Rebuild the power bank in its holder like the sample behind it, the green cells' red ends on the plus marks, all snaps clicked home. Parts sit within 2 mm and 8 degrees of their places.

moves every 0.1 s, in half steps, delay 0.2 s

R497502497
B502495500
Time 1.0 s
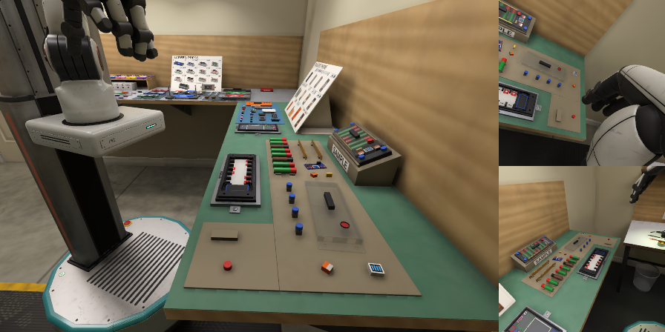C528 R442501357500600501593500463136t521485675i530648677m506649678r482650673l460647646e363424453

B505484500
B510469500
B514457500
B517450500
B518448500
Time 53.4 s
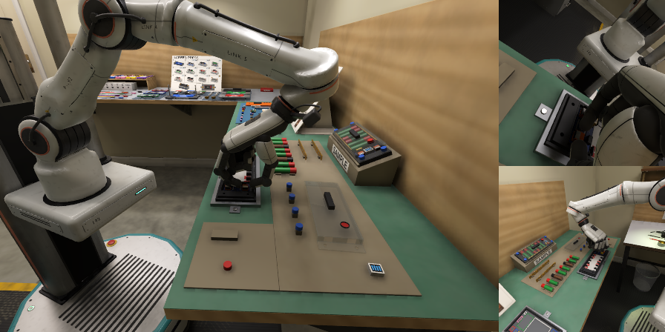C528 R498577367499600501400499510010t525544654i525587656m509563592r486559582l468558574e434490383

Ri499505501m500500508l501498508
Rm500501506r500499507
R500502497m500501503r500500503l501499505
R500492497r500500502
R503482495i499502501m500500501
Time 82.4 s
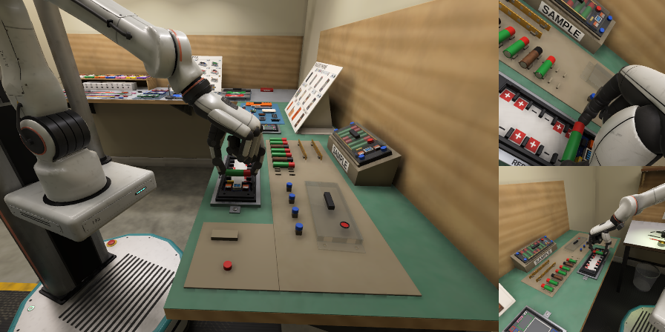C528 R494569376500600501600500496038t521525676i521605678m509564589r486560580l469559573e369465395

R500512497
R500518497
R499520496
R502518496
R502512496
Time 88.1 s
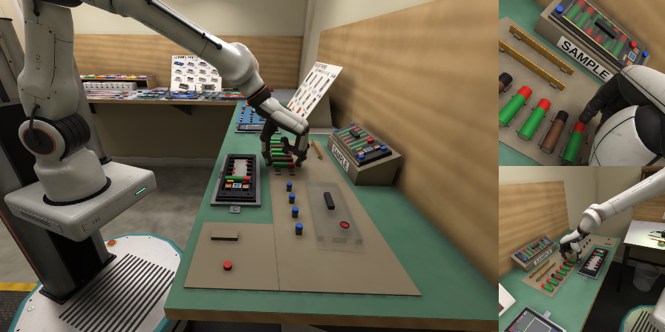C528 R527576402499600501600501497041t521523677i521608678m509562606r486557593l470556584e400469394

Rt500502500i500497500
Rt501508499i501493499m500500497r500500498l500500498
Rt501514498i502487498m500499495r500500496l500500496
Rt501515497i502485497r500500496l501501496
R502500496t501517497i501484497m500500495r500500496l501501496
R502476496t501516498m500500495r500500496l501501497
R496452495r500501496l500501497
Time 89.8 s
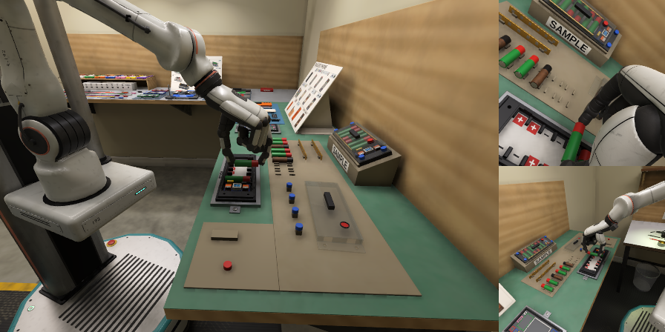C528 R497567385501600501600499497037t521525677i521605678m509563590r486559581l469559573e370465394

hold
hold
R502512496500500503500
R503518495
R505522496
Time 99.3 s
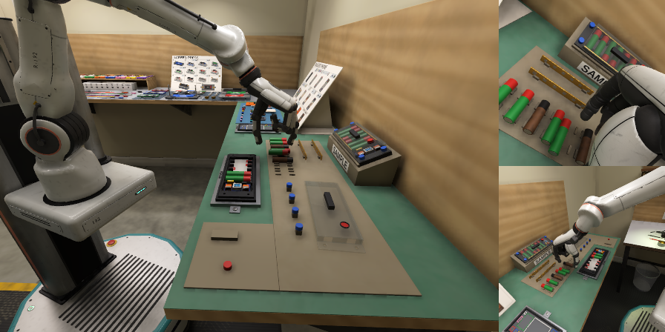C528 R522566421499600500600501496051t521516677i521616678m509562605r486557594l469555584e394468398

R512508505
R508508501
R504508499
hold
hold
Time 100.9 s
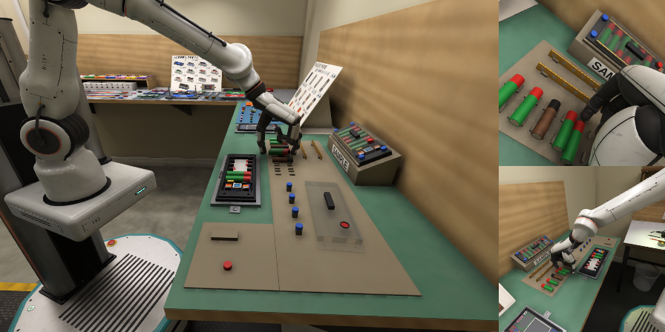C528 R525576423499600500600501497052t521516677i521617678m509562605r486557594l469555584e400469399

Rt500505500i500495500
Rt500505500i500495500
Rt500505500i500495500
Rt500504500i500495500
Rt500504500i500495500
Rt500504500i500495500
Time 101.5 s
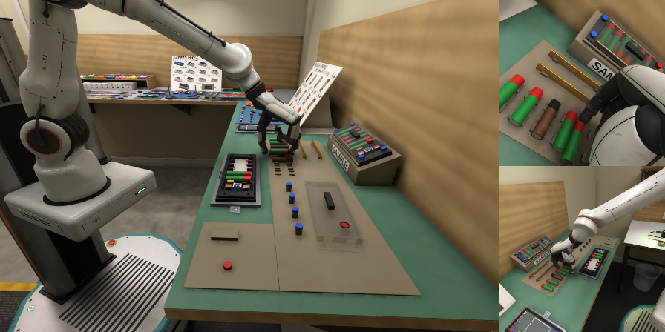C528 R525576423499600500600501497041t521523677i521609678m509562605r486557594l469555584e400469399

Rt500501500i500499500
Rt501505499i501494499m500500499r500500499l501501499
Rt501511498i501489498m500500495r500500496l501501496
R502498496t501515498i502485498
R502476496i501486498m500500495r500500496l501501496
R498452494t500516498i501484498m500500495r500500496l501501496
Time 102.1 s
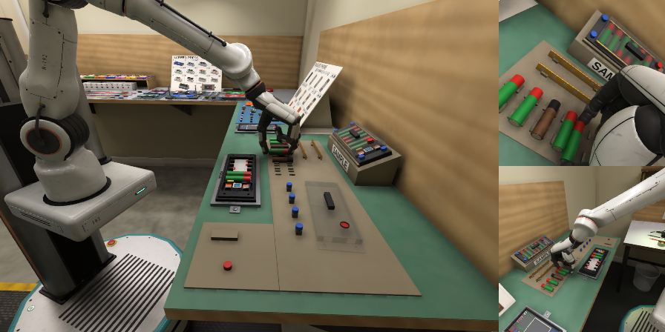C528 R525576423499600500600501497038t522524676i522606678m509562603r486557592l470556583e400469399

R474454478r500500496
R446470457m500500496r500501496l500501497
R426488442t501515498m500500496r500501496l500501497
R419500437
R414506434m500500496r499501496l500501497
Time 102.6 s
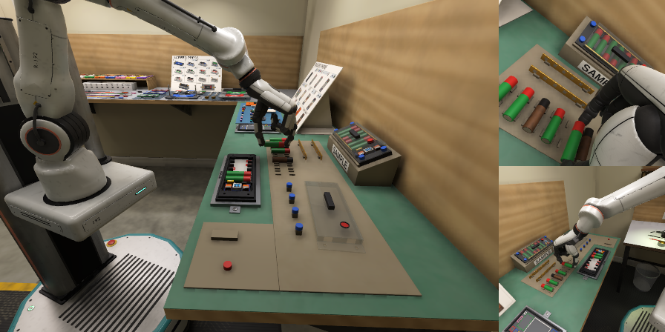C528 R517566417500600500600500497037t521525676i521606678m509562595r486558585l470557577e386466396

R416508434
R432514447m500501497r499501497l500501498
R452520462m500502498r500502498
R476518478
R494510490
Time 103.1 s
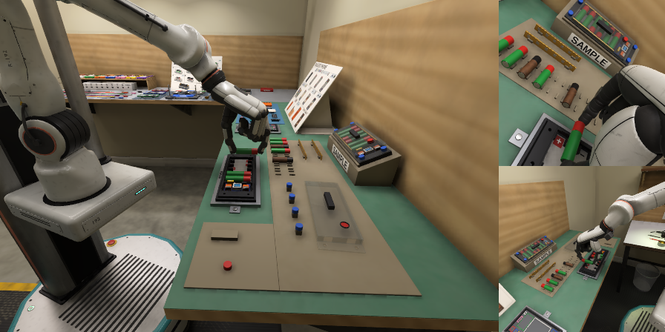C528 R496567402501600501600499497037t521525676i521606678m509562590r486559580l469559573e367465394

hold
hold
R500508497
R500512497
R500514497
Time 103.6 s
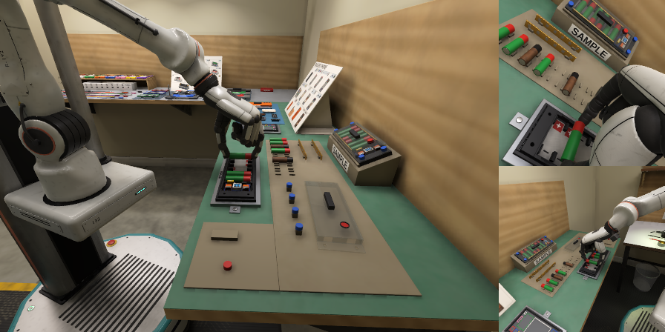C528 R494569401500600500600500497038t521525676i521606678m509564589r486560580l469559572e367465394

R502514496
R502514496
R502512496501502502500
R500508497
R500504497500500500500
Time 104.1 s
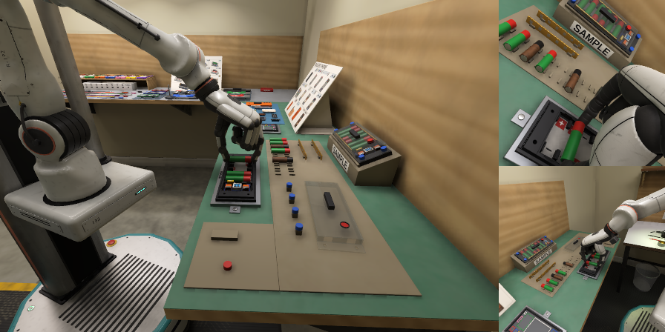C528 R494572401499600500600501497038t521525676i521606678m509564589r486560580l469559572e368465394

R500504497
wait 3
Rt500508499i501492499
Rt500499500i500499500
Ri500501500
Rt500499500i500502500
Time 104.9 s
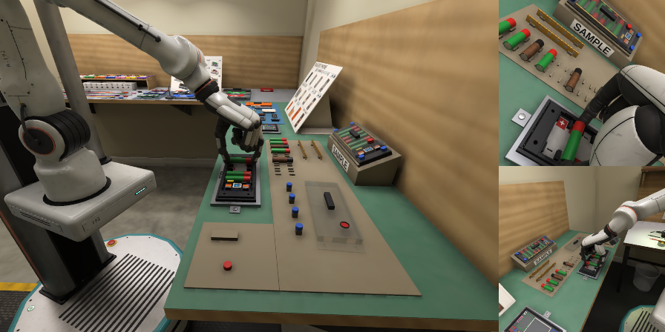C528 R494573401499600500600501497038t521525676i521606678m509564589r486560580l469559572e369465394

Rt500499500i500503500
Rt500498500i500504500
Rt500493500i500511500m500499506r500500504l501498504
Ri500512500m500499508r500498505l500498504
Ri501508500m500499508r500496506l501498508
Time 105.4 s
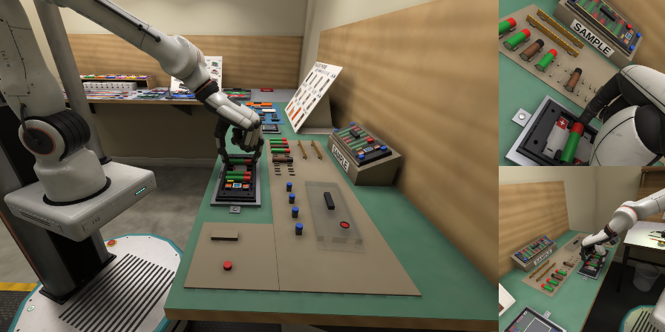C528 R494573401499600500600501497044t521522677i521609678m509564589r486560580l469559572e369465394

Ri501501500m500500509r500498508l501498506
R502494496i500498500m500500508l500500504
R502480496m500500506r500501505l500500502
R509474505r500500503l500500503
R525478518i500499500r500500503l501500502
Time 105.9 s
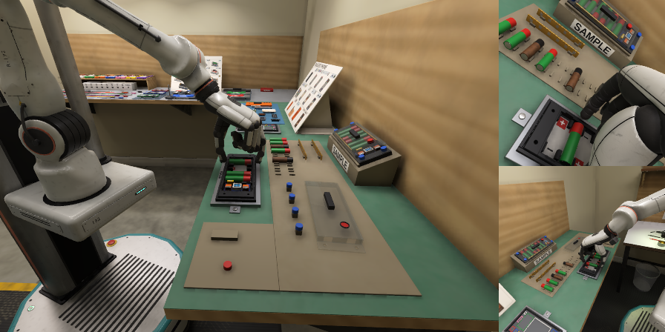C528 R494572401499600500600501497053t521516677i521618678m509562602r486557590l469556581e368465394

R545488532l501500502
R564494548l501499501
R576502559m500500501
R580504561
R580504561
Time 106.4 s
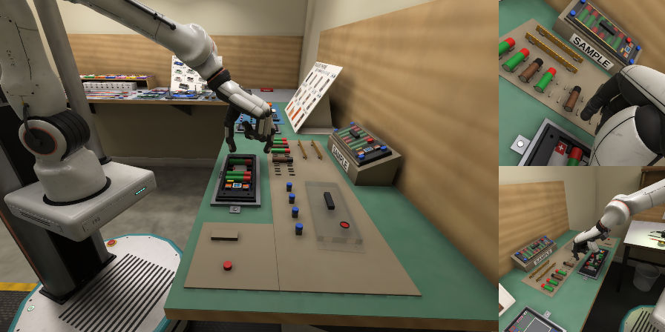C528 R503567408499600500600501497052t521516677i521617678m509562605r486557594l470556584e375465394

R577504561
R565508553
R552514540
R532512523
R515508508
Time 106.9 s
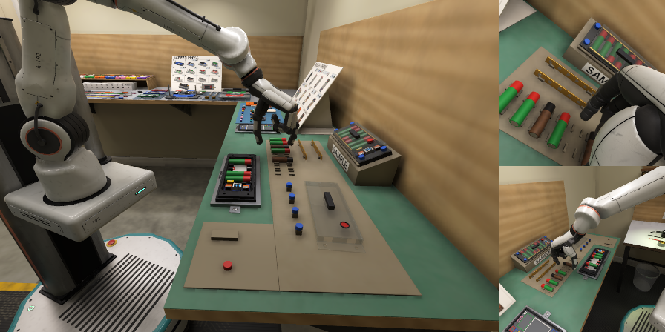C528 R525568426498600499600502497052t521516677i521617678m509562606r486557594l470555585e399469400

hold
hold
R500516497
R500532497502500496500
R500538497
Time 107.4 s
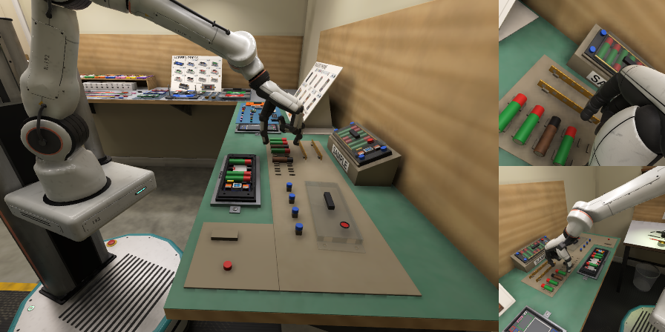C528 R527569428499600500600501497052t521516677i521617678m509562606r486557594l470555585e401470400

R500530497
R502518499
hold
hold
hold
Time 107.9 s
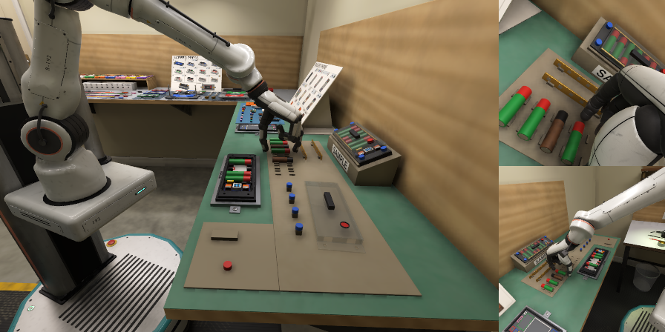C528 R527576428500600501600500497052t521516677i521617678m509562606r486557594l470555585e402470401

R502502496t500505500i500495500
hold
Rt500505500i500495500
Rt500504500i500495500
Rt500504500i500495500
Rt500504500i500495500
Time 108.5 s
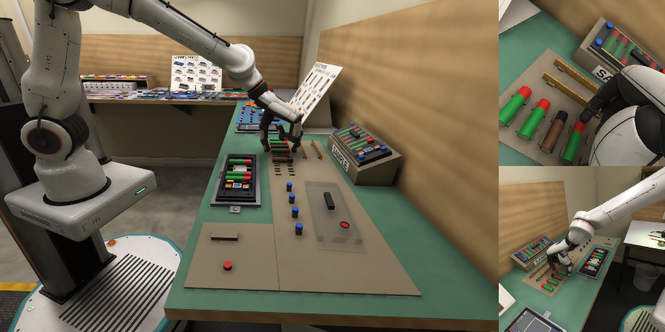C528 R527576428501600501600499497045t521520677i521612678m509562606r486557594l470555585e402470401

Rt500504500i500494500
Rt500504500i500499500
Rt501505499i501495499m500500499r500500499
Rt501510498i501489498m500499495r500500496l500501497
Rt501514498i502484497l501500496
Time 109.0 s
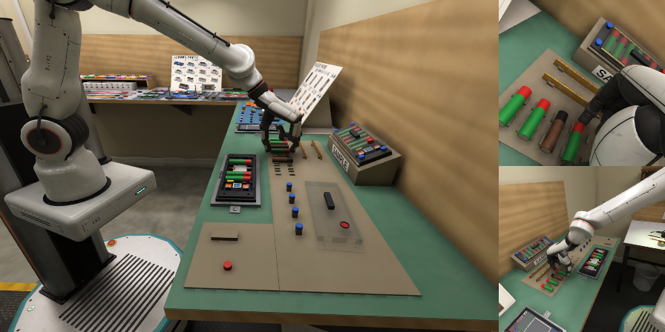C528 R527576428501600501600499497039t521525677i521607678m509562606r486557594l470555585e402470401

Rm500500495r500500496l501501496
R500488497t501515498i502484498m500500495r500500496l501501496
R500460497r500500496
R487448487i501485498m500500496r500501496l500501497
R456462469m500500496r500501496l500501497
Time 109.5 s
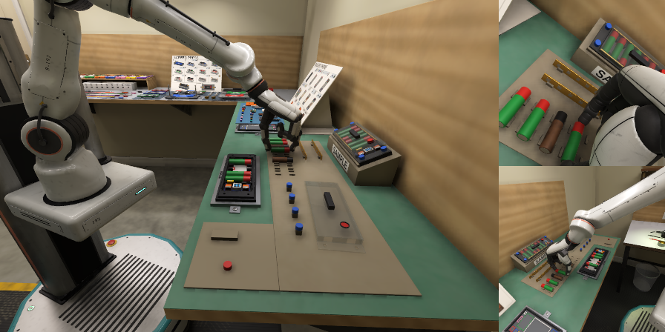C528 R527572428501600501600499497037t521525676i522605678m509562597r486557587l470557578e401470400

R431482451500500503500
R416494443m500500496r499501496l500501497
R409504438
R406506438m500501497r499501497l500501497
R417512444
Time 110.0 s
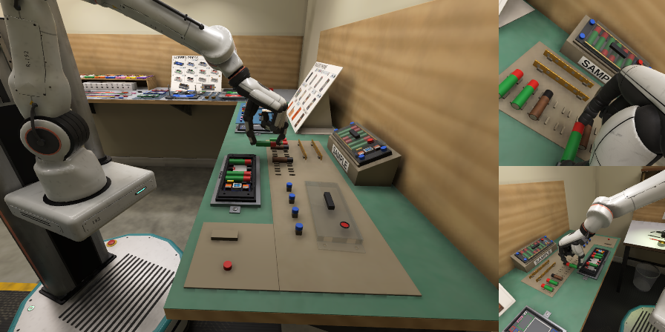C528 R509566416501600501600499497037t521525676i521605678m509562592r486558582l469558574e381465395

R438520458m500502498r500502498l500501499
R464520473
R486512486
hold
R500504497
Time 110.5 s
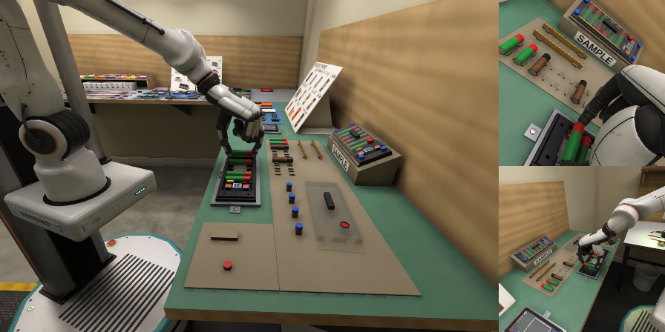C528 R495569407501600501600499497038t521525676i521605678m509564589r486560579l469559572e367465393

hold
R500506497500500503500
R502512496
R502518496
R500518497
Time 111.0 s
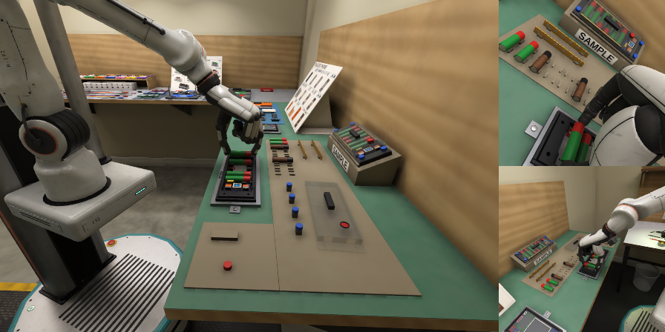C528 R494570407499600500600501497038t521525676i521605678m509564589r486560579l469560572e368465393

R500516497
hold
hold
hold
hold
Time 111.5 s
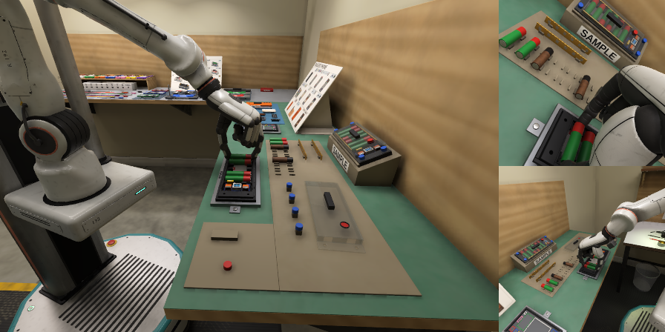C528 R495572407499600500600501497038t521525676i521605678m509564589r486560579l469560572e369465394

Rt501508499i501492499
Rt499500500i500499500
Rt500499500i500501500
Rt500499500i500502500
Rt500499500i500503500
Rt500498500i500503500
Rt500492500i500511500m500499506r500500504l501497503
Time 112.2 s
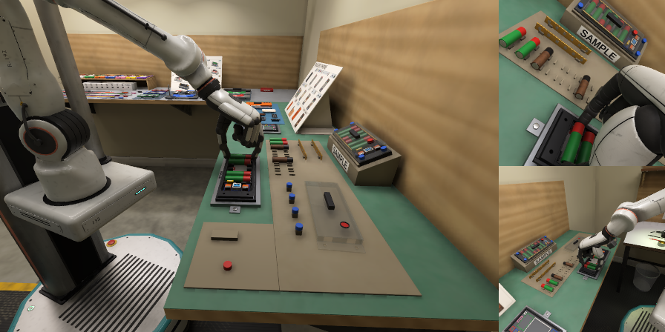C528 R495572407499600500600501497041t521523676i521606678m509564589r486560579l469560572e369465394

Rt500493500i500513500m500499508r500498505l500498504
Rt500496500i500511500m500499508r500498510l501497508
Ri500502500m500500508l500500505
R502494496i500497500m500499508l501500503
R502480496r500500503l501500502
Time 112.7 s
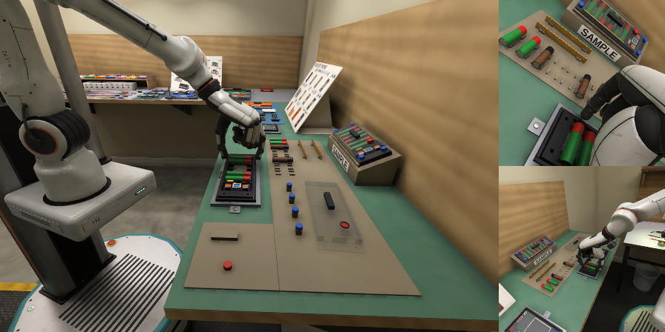C528 R494573407499600500600501497054t521516676i521620678m509563597r486558587l469556579e369465394

R512472508m500500503r500500503l500500502
R530478532l500500502
R551488554m500500501r500499502l500500502
R566498570
R575502581l501499502
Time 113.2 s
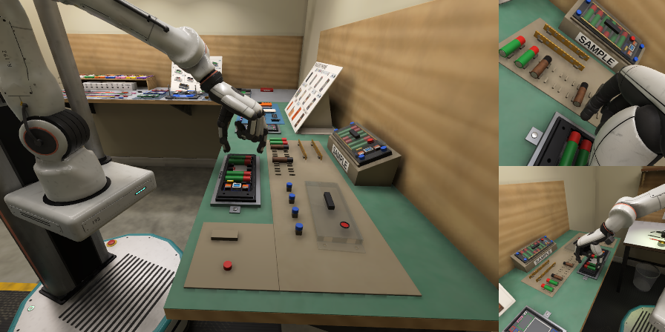C528 R499567412499600500600501496052t521516676i521617678m509562605r486558593l469557582e373465394

R574502582
R574502582
R575504583
R567508574
R552512556
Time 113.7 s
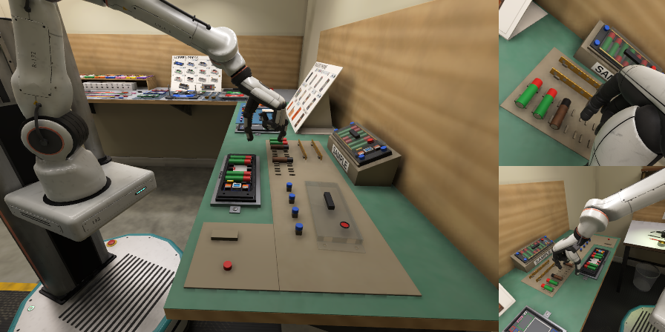C528 R516567432498600500600502496052t521516676i521617678m509562605r486557594l470555584e392467399

R534514534
R515508511
hold
hold
hold
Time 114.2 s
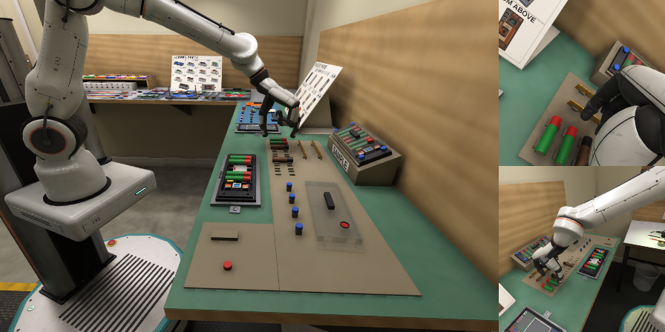C528 R528569446498600500600502497052t521516676i521617678m509562605r486557594l470555584e404472406

R502518496502500499500
R502534496
R500538497502500499500
R500528497
R500518497
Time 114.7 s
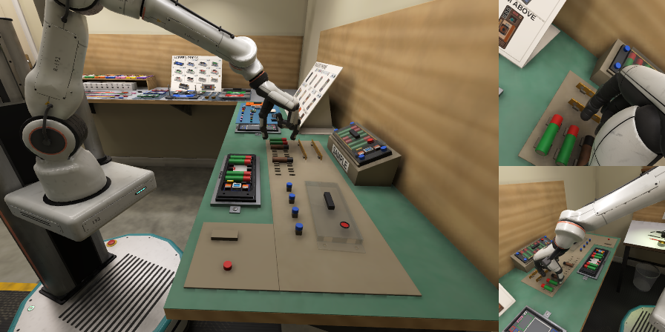C528 R528573445499600500600501497052t521516676i521617678m509562605r486557594l470555584e405472406

hold
hold
Rt500503500i500497500
Rt500505500i500495500
Rt500505500i500495500
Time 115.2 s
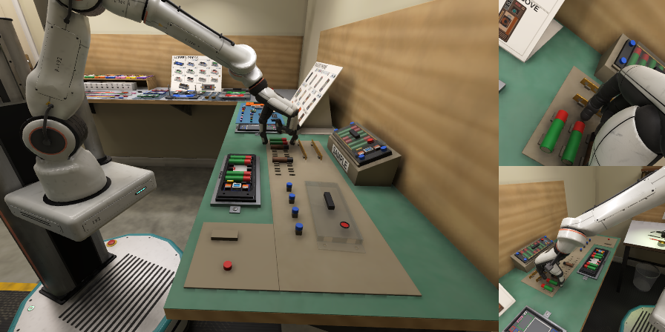C528 R528576445500600501600500497052t521516676i521617678m509562605r486557594l470555584e406472406

Rt500504500i500495500
Rt500504500i500495500
Rt500504500i500495500
Rt500504500i500495500
Rt500504500i500495500
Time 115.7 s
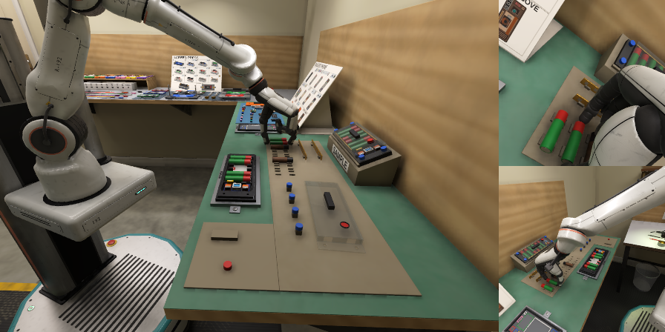C528 R528576445500600501600500497040t521524676i521608678m509562605r486557594l470555584e406472406

Rt501504500m500500499r500500499
Rt501510499i501490499m500500496r500500496l500501497
R502498499t501515498i502485498m500499495l501501496
R502476499m500500495r500500496
R500454497500502500500t501517498i502483497m500500495r500500496l501501496
R497456490500512500500m500500496r500500496
R490472482500526500500m500500496r500501496l500501497
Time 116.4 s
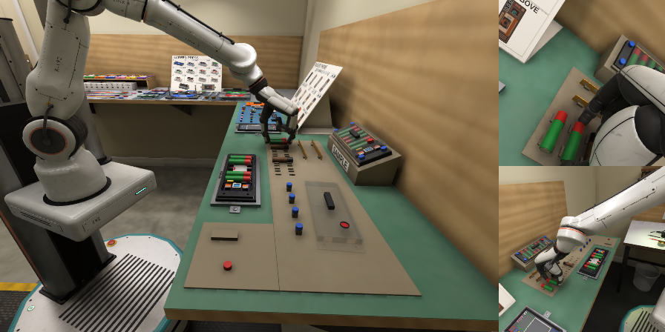C528 R528572445500600501600500496037t521525677i521605678m509562600r486557589l470556580e404471405

R487486475500542500500m500500496r500501496l500501497
R482498469500552500500
R479504465500558500500m500500496r499501496l500501497
R478502464500562503500
R478502464500564503500m500501497r499501497l500501497
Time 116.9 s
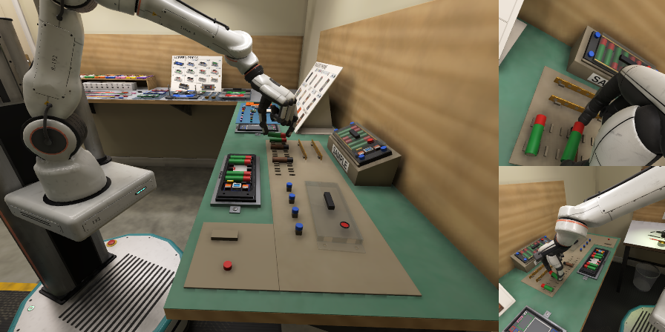C528 R525566441501600501595500468037t521526677i521606678m509562594r486558584l470558576e401470406

R479504463498564501500
R478506464497562503500m500502498r500502499
R478506464498562504500
R476506462498564504500
R478504461498564504500r499502499
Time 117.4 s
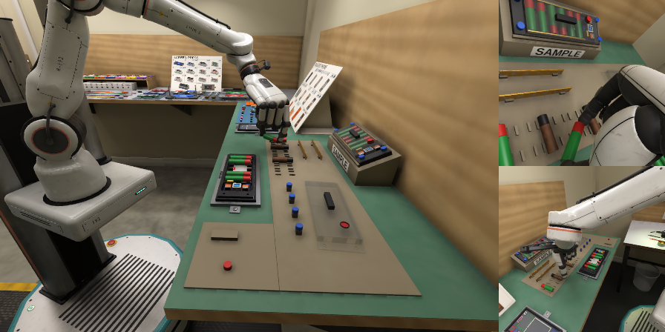C528 R518566430501600501556500417037t521526677i521606678m509563589r486559580l469559572e406473410

R478504461500564503500
R476506462500564503500
R476506462500564503500
R478506461498564504500
R478506461499564506500
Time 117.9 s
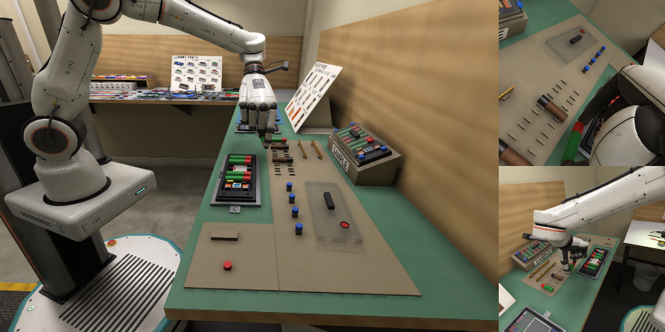C528 R511566421502600501500501400038t521526677i521606678m509564589r485561579l469559572e415478412

R478506461501564504500
R476504462500564503500
R476504462500564503500
R478506461500564503500
R478506461501562502500
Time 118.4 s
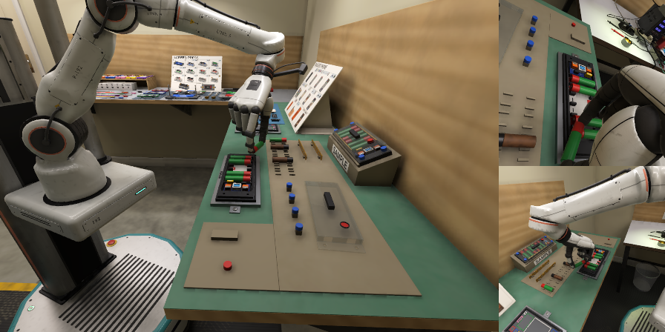C528 R505566411501600500443501418038t521526677i521606678m509564589r485561579l469559572e423482409

R476506462501564502500
R476504462500564503500
R479504463501560504500
R479504465501554502500
R482506469501548502500
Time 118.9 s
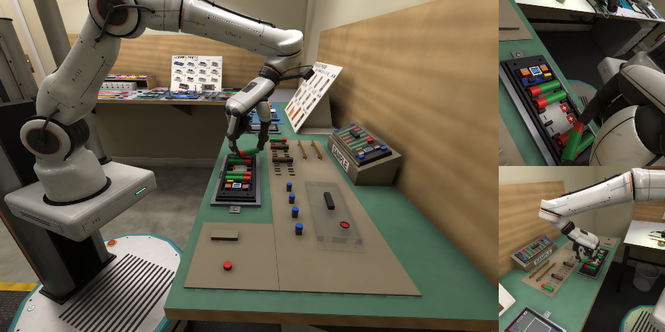C528 R499566402500600499407500463038t521526677i521606678m509564589r485561579l469559572e428485401

R485506476501538502500
R490514482501530502500
R493520485501522502500
R497516490
R499506496502502499500
